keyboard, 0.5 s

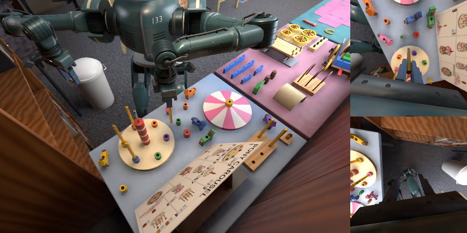R -437 501 531, 0 100 0, -87 0 49, 49. L -40 515 410, 0 100 0, 17 0 -99, 11. Base. Camera 750, -3 83 56, 100 3 0

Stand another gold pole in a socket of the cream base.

L> a72 f25 w23 e2 x11
